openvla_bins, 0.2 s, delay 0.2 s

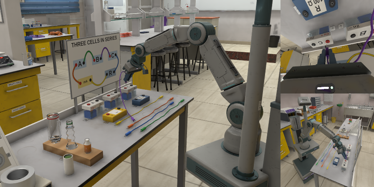R -77 -84 1595, -41 65 64, -69 23 -68, 11. Base. Camera 530, -2 -95 -30

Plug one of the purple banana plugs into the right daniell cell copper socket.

126 133 129 128 128 128 1 128 128 128
